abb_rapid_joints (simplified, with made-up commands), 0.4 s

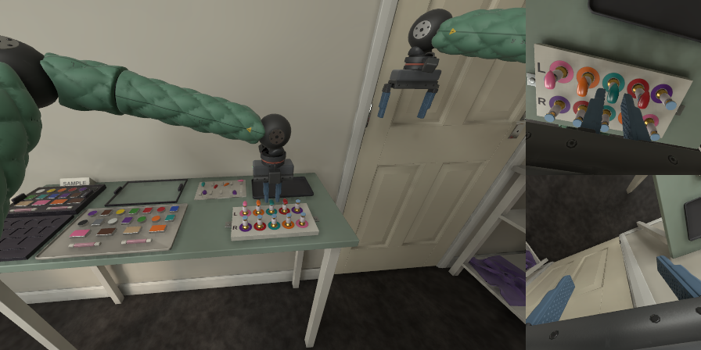R joints 129 50 -113 88 -66 99 -145, 802 -383 296, 0 0 -100, 0 100 0, 110. L joints 119 29 -112 116 -71 73 88, 644 9 73, 0 0 -100, 15 -99 0, 23. Torso joints 448. Camera 153 4 433, 87 6 -49, 7 -100 0
T_ROB_R: MoveAbsJ [129.0,50.1,-112.9,88.5,-66.4,98.6,-144.8], v10, fine, tool0;
T_ROB_R: g_MoveTo 110.0;
T_ROB_L: MoveAbsJ [118.7,29.2,-112.4,115.9,-70.9,73.1,87.9], v10, fine, tool0;
T_ROB_L: g_MoveTo 22.6;
Set_torso [447.9];

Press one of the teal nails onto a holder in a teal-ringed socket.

T_ROB_L: MoveAbsJ [118.8,29.2,-112.3,115.8,-70.7,73.3,87.7], v10, fine, tool0;
